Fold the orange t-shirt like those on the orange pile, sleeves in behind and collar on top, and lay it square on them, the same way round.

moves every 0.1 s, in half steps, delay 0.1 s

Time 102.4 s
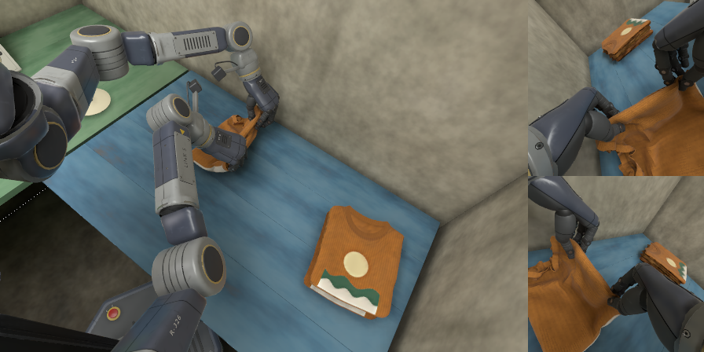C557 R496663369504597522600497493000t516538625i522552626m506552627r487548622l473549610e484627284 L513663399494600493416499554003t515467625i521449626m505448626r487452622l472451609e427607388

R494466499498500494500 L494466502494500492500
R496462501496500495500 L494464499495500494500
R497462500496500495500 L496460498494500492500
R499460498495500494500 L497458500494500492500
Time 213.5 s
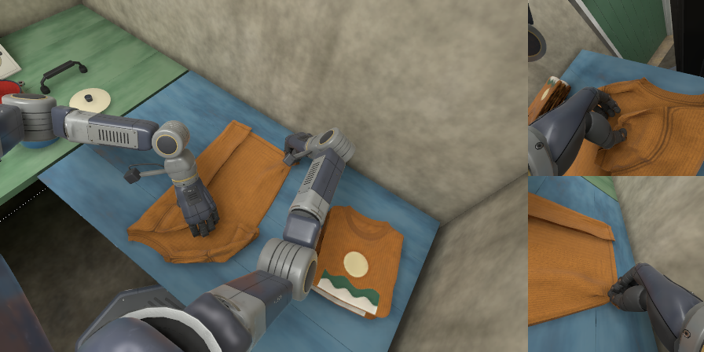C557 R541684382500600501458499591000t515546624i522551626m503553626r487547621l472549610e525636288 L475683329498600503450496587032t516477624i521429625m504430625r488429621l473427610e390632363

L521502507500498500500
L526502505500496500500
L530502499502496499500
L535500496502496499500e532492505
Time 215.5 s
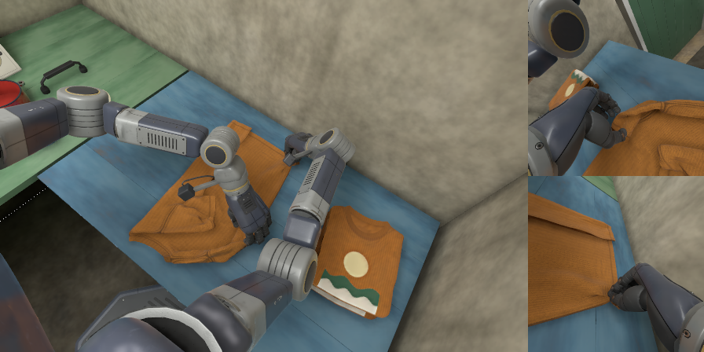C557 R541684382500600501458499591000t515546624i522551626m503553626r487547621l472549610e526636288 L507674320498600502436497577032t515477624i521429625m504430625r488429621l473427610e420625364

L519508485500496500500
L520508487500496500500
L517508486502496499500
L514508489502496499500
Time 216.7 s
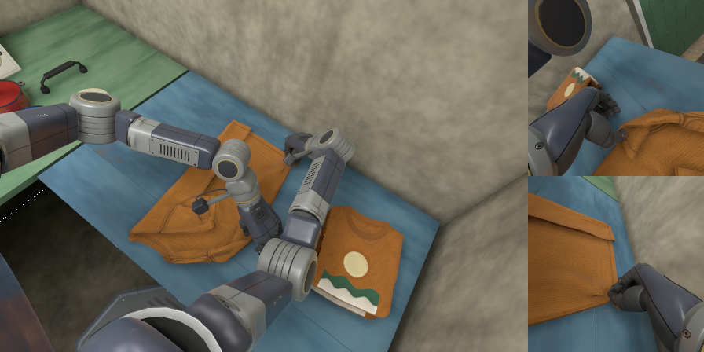C557 R541684382500600501458499591000t515546624i522551626m503553626r487547621l472549610e526636288 L513678316497600503433495574032t515477624i521429625m504430625r488429621l473427610e426626360

L496518501505504504500
L496518501505504504500
L496518501505504504500e509494498
L496518501502504503500e507494499
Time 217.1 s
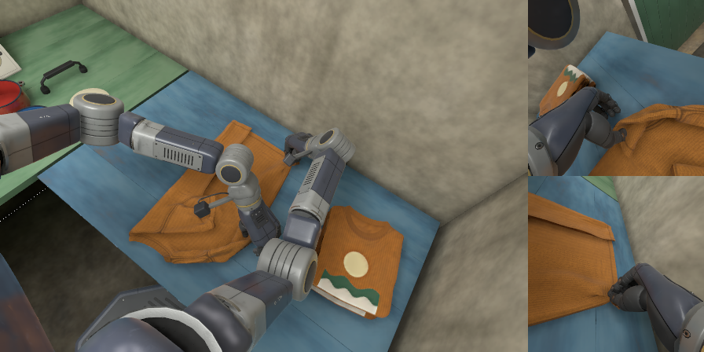C557 R541684382500600501458499591000t515546624i522551626m503553626r487547621l472549610e526636288 L512681317494600507436491576032t515477624i521429625m504430625r488429621l473427610e428626360

L497514500502504503500
L497512500
L499508498503502500500
hold
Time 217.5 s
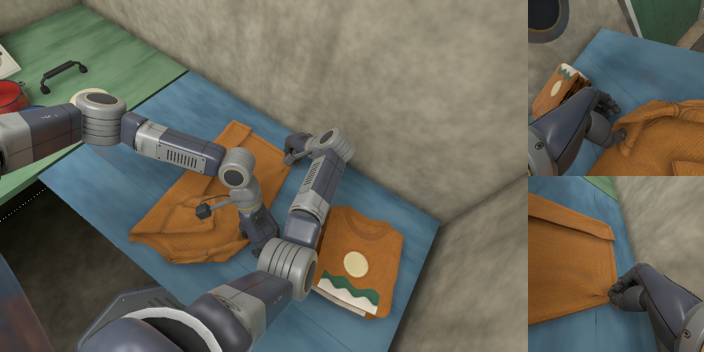C557 R541684382500600501458499591000t515546624i522551626m503553626r487547621l472549610e525636288 L512684317492599509438488577032t515477624i521429625m504430625r488429621l473427610e429625359

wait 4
Lt499500501
Lt499497500i500504500m500504500r500503500l500503500
L497502500t500496500i500505500m500505500r500504500l500504500
L497502500499500498500t500494500i500505500m500505500r500504500l500504500
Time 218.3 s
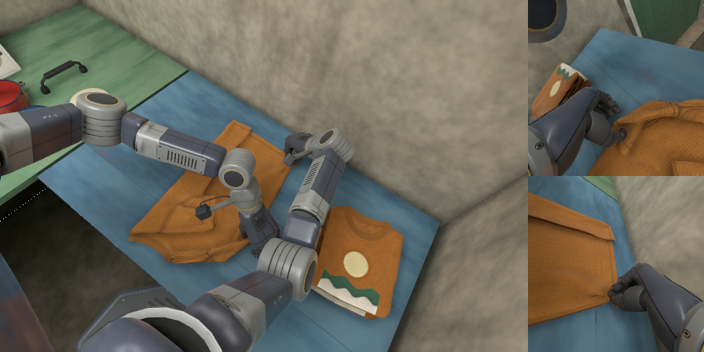C557 R541684382500600501458499591000t515546624i522551626m503553626r487547621l472549610e525636288 L512684317492599510438488578029t515476625i521431625m504431625r488430621l473428610e429625359

L497502500i500505500m500505500r500504500l500505500
L497500500497500500500t500495500i500505500m500505500r500504500l500505500
L497502500497500500500t500495500i500505500m500505500r500504500l500506500
L497502500499500498500t500495500i500505500m500505500r500504500l500506500
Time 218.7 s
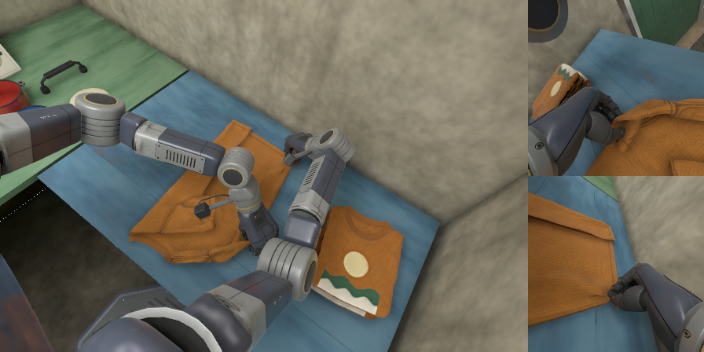C557 R541684382500600501458499591000t515546624i522551626m503553626r487547621l472549610e525636288 L511684317493599508438489578018t515471625i521438625m504438625r488435621l472434610e428626359

L497502500499500498500t500495500i500505500m500505500r500504500l500506500
L497504500499500498500t500494500i500505500m500505500r500504500l500506500
L498504501499500498500t500494500i500506500m500505500r500504500l500506500
L498504501499500498500t500493500i500506500m500506500r500504500l500506500
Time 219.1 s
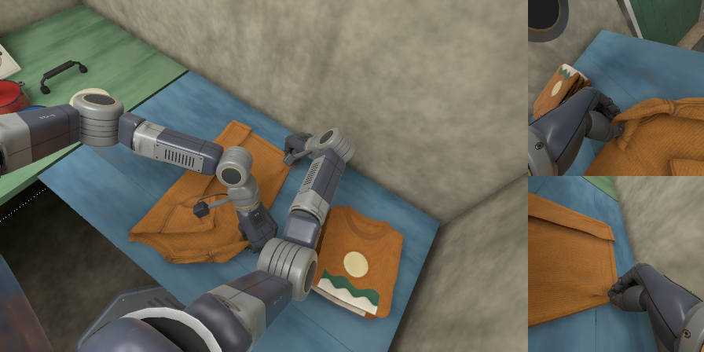C557 R541684382500600501458499591000t515546624i522551626m503553626r487547621l472549610e525636288 L511684318494600508438490578009t515467625i521443626m504443626r488440621l472441610e427626359

Lt500492499i500506500m500506500r500504500l500506500
L499504498497500500500t500491499i500506499m500506500r500504500l500506499
L497504500496500498500t500494498i500504499m500502499r500506500
L497506500t502480493i499509496m500505497r500509500
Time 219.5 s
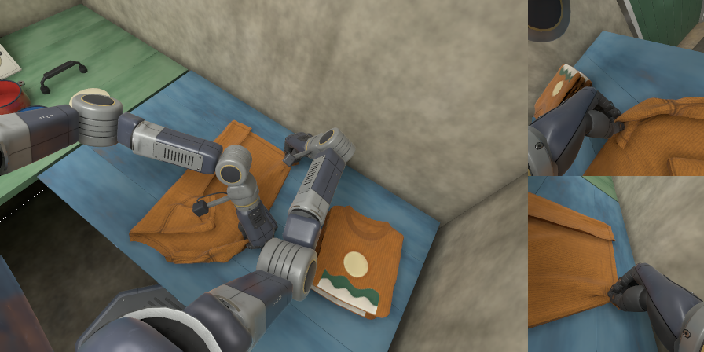C557 R541684382500600501458499591000t515546624i522551626m503553626r487547621l472549610e525636288 L511684318495600506438492578000t515464626i521448626m504449627r488445621l472449609e427627359

Lt503467486i498516493m500509495
Lt505459479i498521490m501512494
Li498522490
hold
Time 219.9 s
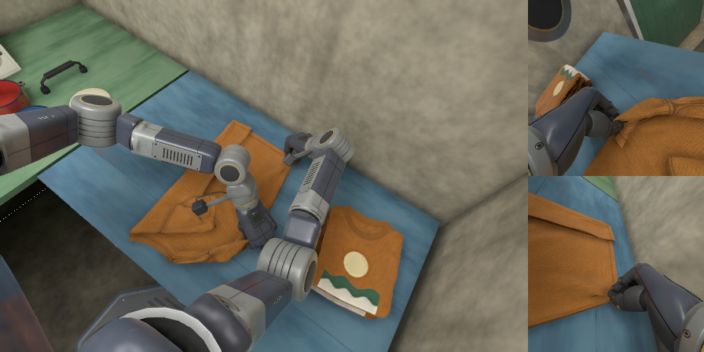C557 R541684382500600501458499591000t515546624i522551626m503553626r487547621l472549610e525636288 L511684318495600505438493578000t514462625i520447626m505449626r488453621l472451609e426627359

hold
hold
hold
R499498498 L498496497500498500500
R497496500 L496488495499494498500
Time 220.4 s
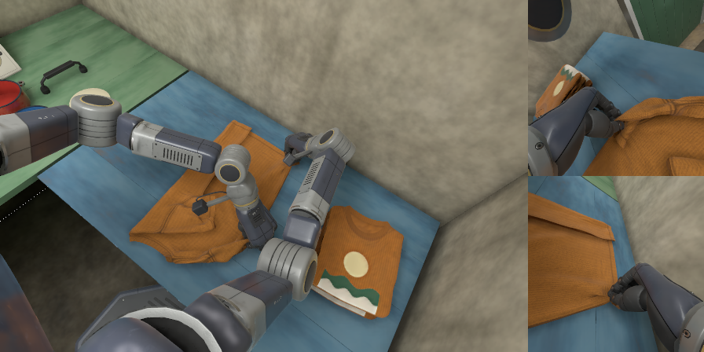C557 R541684382500600501458499591000t515546624i522551626m503553626r487547621l472549610e525636288 L511684318496600506438493578000t515462626i521448626m506449626r488453621l472451609e426627360

R497494500 L495480494498492497500
R496494501 L495474494498492497500
R496492501 L494470492498490497500
R496492501 L491470492497488500500
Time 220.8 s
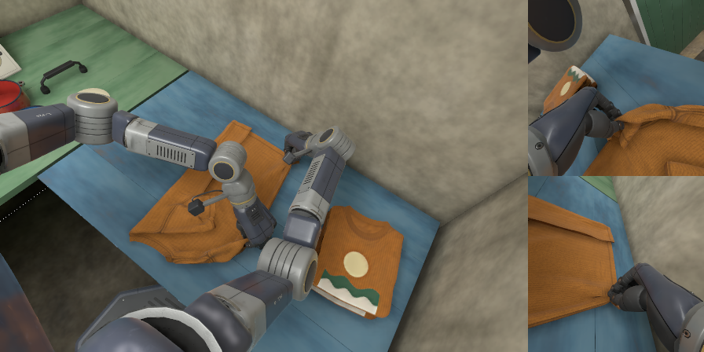C557 R540683382500600501458499591000t515547624i522551626m503553626r487547621l472549610e526636288 L510679317497600504433495574000t515462626i522448626m506449626r488453621l472451609e424627361

R494492502 L491468492497488500500
R494492502 L490468490499486498500e489488511
R494492502 L487468490499486498500e487488513
R494492502 L484468489499486498500e486492511
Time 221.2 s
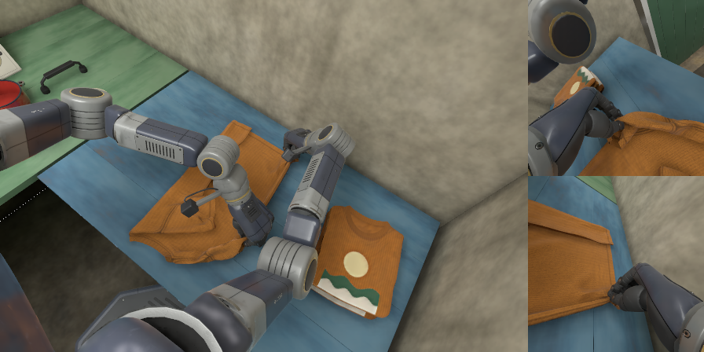C557 R539681383500600501458499591000t515547624i522551626m503553626r487547621l472549610e526636289 L508672315498600502426497567000t515462626i522448626m506449626r488453621l472451609e421626363

R494492502 L484470489499486498500e485494509
R496492501 L483472491499488498500
R496494501 L483476491499488498500
R496494501 L483478491499490498500
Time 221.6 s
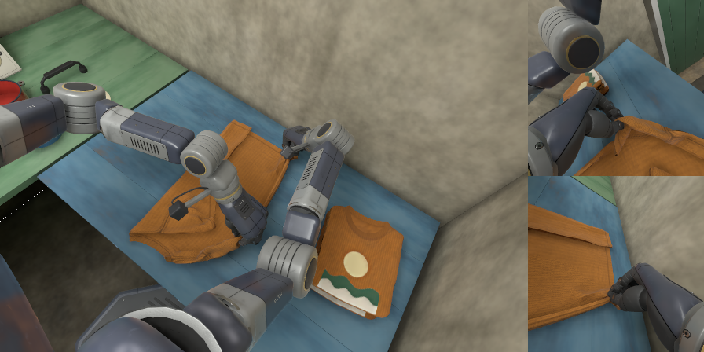C557 R539679383500600501458499591000t515547624i522551626m503553626r487547621l472549610e525635289 L505665313499600501419499559000t515462625i522448626m506449626r488453621l472451609e418624365

R494494502 L484480492499492498500
L488484494500492500500
R497498500 L491492495
hold
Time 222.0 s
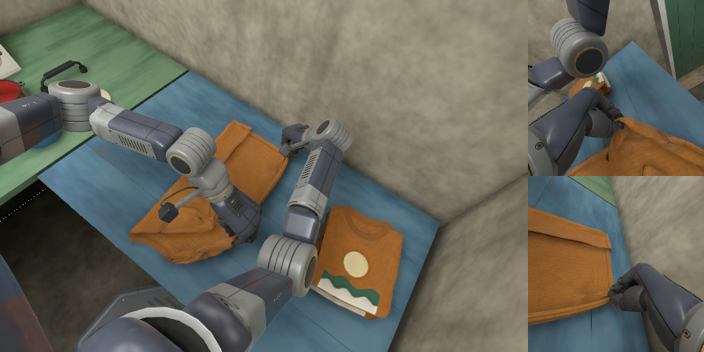C557 R538678384500600501458499591000t515547624i522551626m503553626r487547621l472549610e525635289 L502661312500600500416500554000t515462625i522448626m506449626r488453621l472451609e416624366

hold
hold
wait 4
R496498501 L492498496500494500500
R494494502 L484496495499488498500
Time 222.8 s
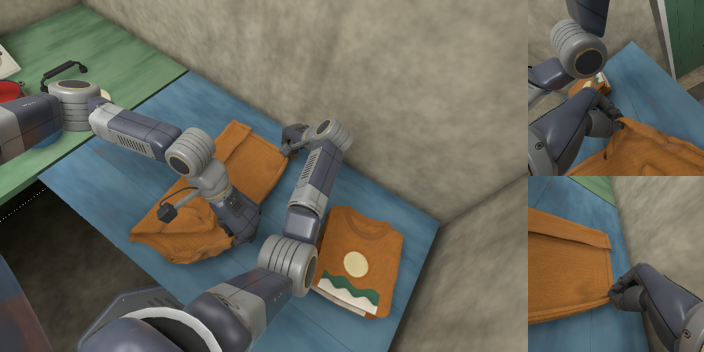C557 R538678384500600501458499591000t515547624i522551626m503553626r487547621l472549610e525635289 L502661311500600500416500554000t515462625i522448626m506449626r488453621l472451609e416624366

R492492503 L476494496500486500500
R491492505 L473494498500484500500
R491492507 L469494499500482500500
R488494507 L466494501500480500500e474502505
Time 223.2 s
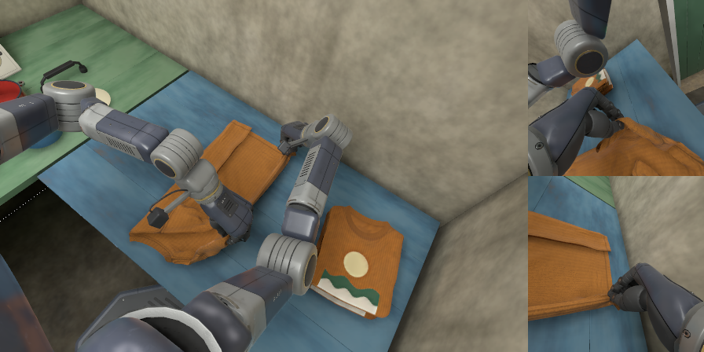C557 R537676385500600501458499591000t515547624i522551626m503553626r487547621l472549610e525634290 L498659311500600500411500545000t515462625i522448626m506449626r488453621l472451609e412625366

R486494508 L465494504500478500500
R486494508 L462496507501478502500
R486496508 L459498512501478502500
R485498509 L455500517500476500500
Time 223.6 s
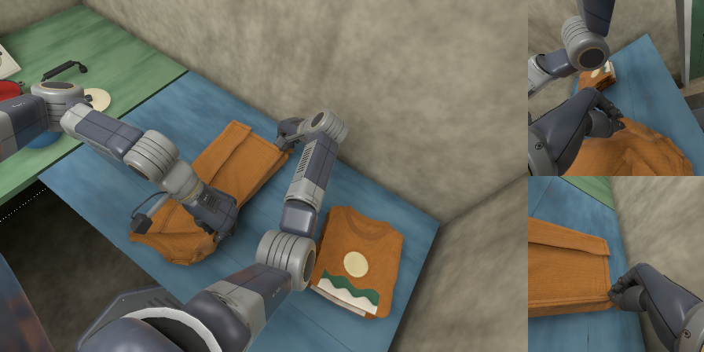C557 R534674387500600501458499591000t515547624i522551626m503553626r487547621l472549610e525634292 L490658312500600500405500530000t515462625i522448626m506449626r488453621l472451609e405626367

R485498509 L453500521500476500500
R483500508 L451502525500476500500
R485504507 L452510527501480502500
R485506507 L455518527501484502500e435506488
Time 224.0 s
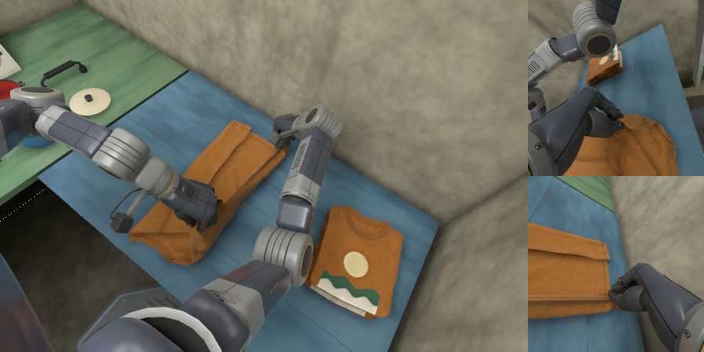C557 R531674389500600501458499591000t515547624i522551626m503553626r487547621l472549610e523633293 L480658317500600500401500512000t515462625i522448626m506449626r488453621l472451609e393630365

R486508508 L455528527500484500500e428506480
R486512508 L458536528500486500500e425508475
R488512507 L464540525501488502500e435508475
R490510503 L469540522501488502500e443504476
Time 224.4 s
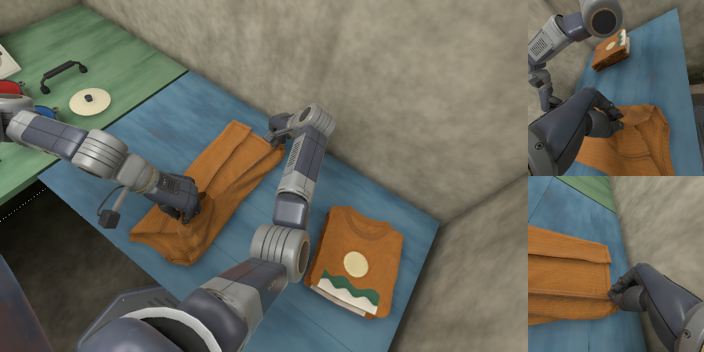C557 R528676391500600501458499591000t515547624i523551626m503553626r487547621l472549610e522633295 L471663324500600500400500500000t515462625i522447626m506449626r488453621l472451609e378632361

R491510502 L475538517500490500500
R494512502 L480536513500494500500
R496512501 L483534511500496500500
R496510501 L486530508500494500500
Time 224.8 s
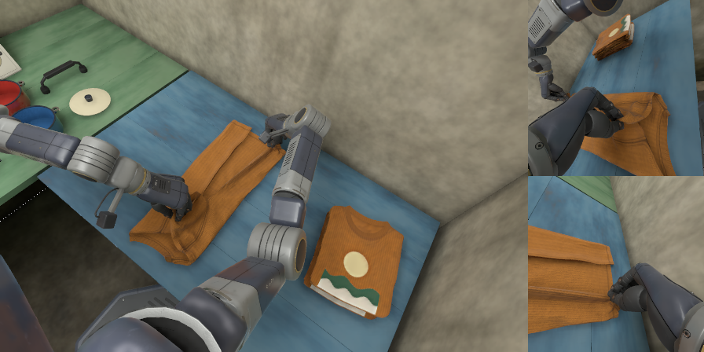C557 R526678392500600501458499591000t515547624i523551626m503553626r487547621l472549610e521633295 L465671328500600500400500493000t515462625i522448626m506448626r488453621l472451609e367632355

L492520503
hold
hold
hold
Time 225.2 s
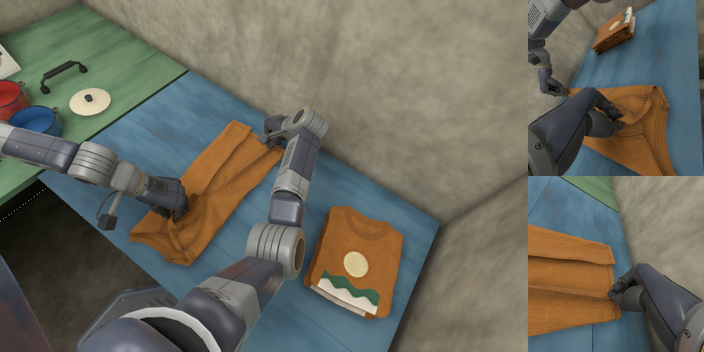C557 R525679393500600501458499591000t515547624i523551626m503553626r487547621l472549610e520633295 L463675329500600500400500490000t515462625i522448626m506448626r488453621l472451609e363633353

L499500498
hold
R497500500 L499504498
R492502503 L497508500
R489502506 L496510501
R488504507 L494512502
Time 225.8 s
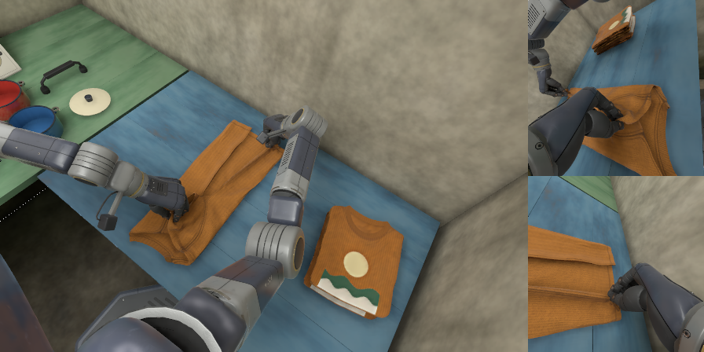C557 R524679393500600501458499591000t515547624i523551626m503553626r487547621l472549610e520633296 L463676329500600500400500490000t515462625i522448626m506448626r488453621l472451609e363633353

R486506505 L494514502
R488506504 L496514501
R489510506 L496514501
R491512505 L496514501
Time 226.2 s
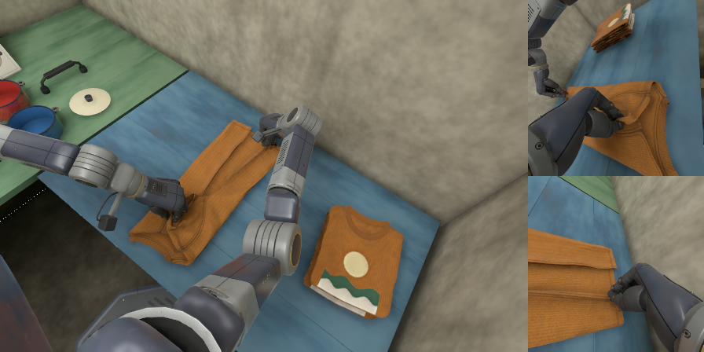C557 R522680395500600501458499591000t515547624i523551626m503553626r487547621l472549610e519633297 L462679330500600500400500490000t515462625i522448626m506448626r488453621l472451609e361632352

R492512503 L496512501
R494512502 L496512501
hold
hold
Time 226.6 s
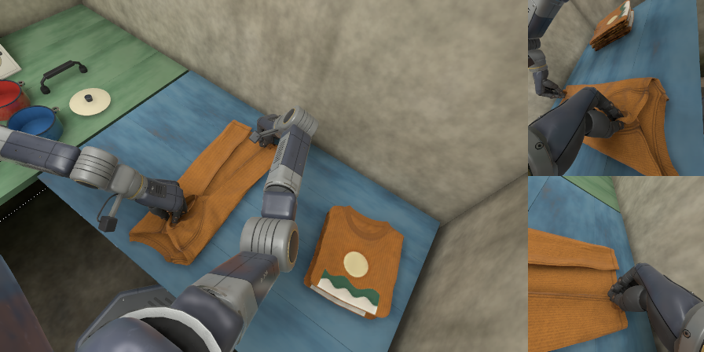C557 R520683396500600501458499591000t515547624i523551626m503553626r487547621l472549610e517632298 L461681331500600500400500490000t515462625i522448626m506448626r488453621l472451609e360632351

hold
hold
L499502498
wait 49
R496502501
R492502503
R491502505
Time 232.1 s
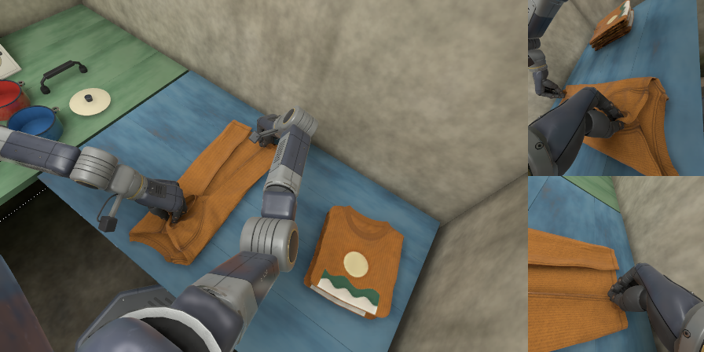C557 R520683396500600501458499591000t515547624i522551626m503553626r487547621l472549610e517632298 L461681331500600500400500490000t515462625i522448626m506448626r488453621l472451609e360632351

R491502505
R492502506
R492500506
R494500502
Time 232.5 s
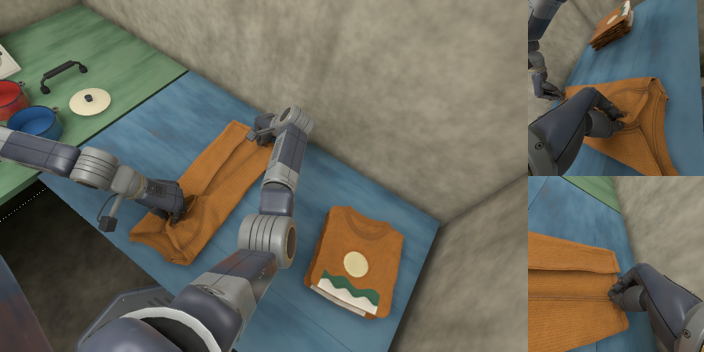C557 R519683397500600501458499591000t515547624i522551626m503553626r487547621l472549610e516631300 L461681331500600500400500490000t515462625i522448626m506448626r488453621l472451609e360632351

hold
hold
hold
Rt504531483 Lt505461480i497522490m498511494r500499500
Rt503519490i498489495m502494496r500506501l499505500 Lt503472487i498511495m498505496r499494501l499495501
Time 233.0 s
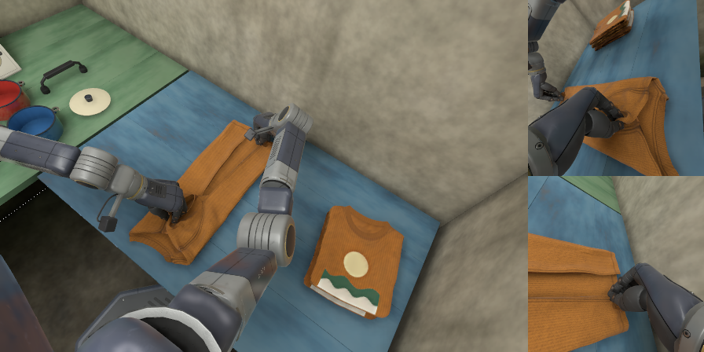C557 R518683398500600501458499591000t515547624i522551626m503553626r487547621l472549610e516631300 L461681331500600500400500490000t515462625i522448626m506448626r488453621l472451609e360632351

Rt501496498i499505499m501508499r500513501l498512501 Lt501496496i499496498m499492498r499487501l499488501
Rt500480501i499515500m501518501r500524502l500520500 Lt501513499i499485500m501487500r499476502l500482501
Rt499478501i499515500m501516499r500517500l500515500 Lt501517500i500484499m501484500r500482501l501484500
Rt500479501i499514500m500511499r500510499 Lt500518501i500485500m500487500r501490499
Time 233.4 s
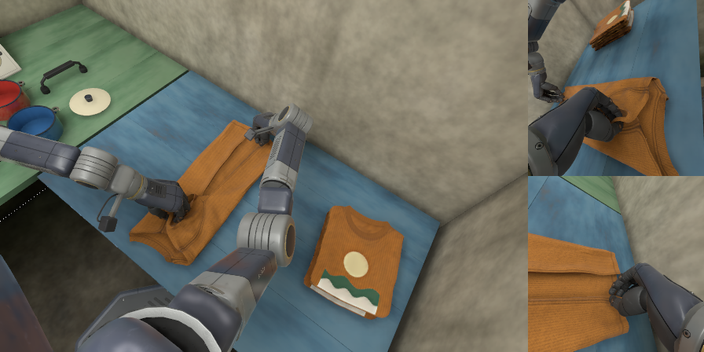C557 R518683398500600501458499591010t515537623i522560625m504564626r487564623l471564610e516631300 L461681331500600500400500490011t515465624i521439626m504439625r486436623l471436610e360632351

Rt500490501m500503499r500503498l501506499 Lt500508500i500494499m500493499r501497498l501494499
Rt500497501 Lt500501500i500499500m500498500
Rr500501500 Lt500499500
Rt500501500
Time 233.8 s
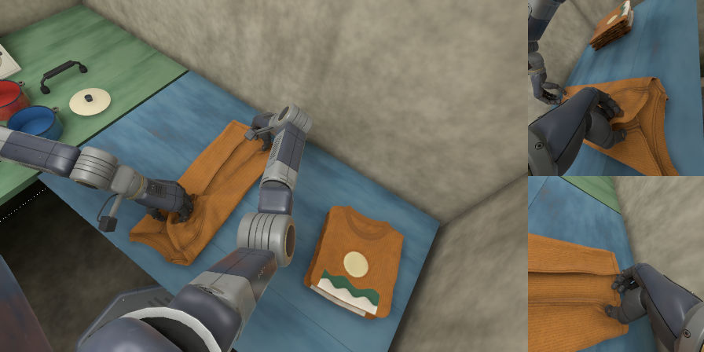C557 R518683398500600501458499591033t515523625i521570625m504570625r487570621l472571609e516631300 L461681331500600500400500490033t515477624i521429625m504430625r487430621l472429609e360632351

hold
R496500501501500502500 L498502501500504500500
R491500505 L496500505500506500500
R488500507503500500500 L495502509500508500500
R485500507504500502500 L493502511500510500500
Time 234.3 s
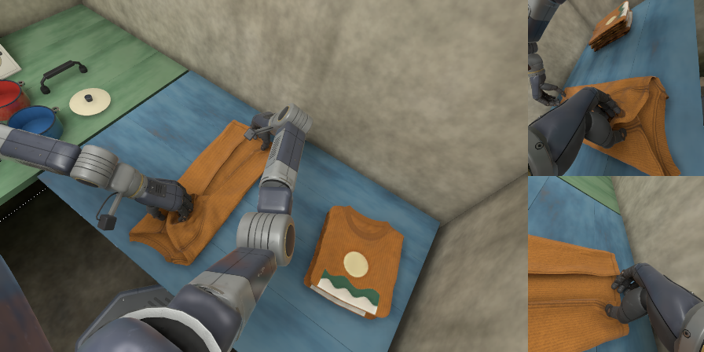C557 R517683399499600501458499591032t515524625i521570625m504570625r487571622l472572609e516631300 L461681331500600500400500492031t515476624i521430625m504430625r487429621l472428609e359630352

R482500506505500504500 L493502513500512500500
R482500506507502502500 L494502515500512500500
R482498504507502502500 L494502515500512500500
R484496499507500502500 L494500518502512499500
